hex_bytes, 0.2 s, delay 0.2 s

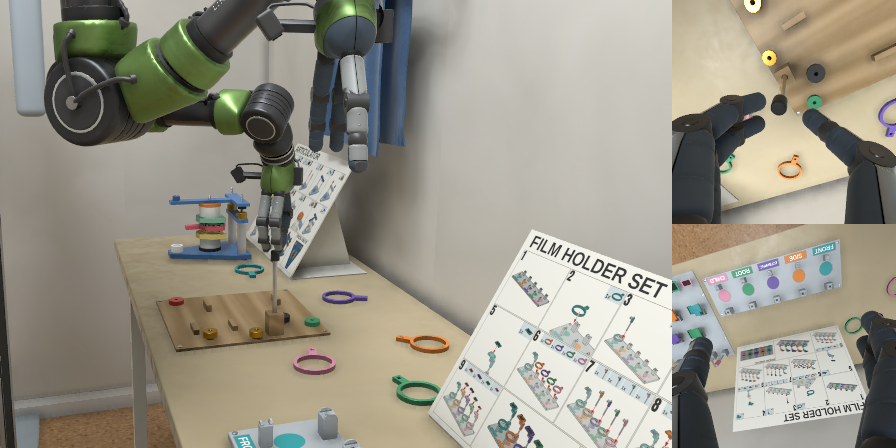R 7 80 721, -1 100 1, -21 -1 98, 126, tips 0 -75 146, 12 74 147, -12 74 147. L -96 310 1249, -1 100 -5, 23 5 97, 32, tips 0 25 145, 12 -24 147, -12 -24 147. Base. Camera 481, 1 22 98, 100 -3 0

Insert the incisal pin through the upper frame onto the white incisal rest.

800800800800800800000800800800800800800800800800805802808800800800BE2800800800800800800800800800800800800
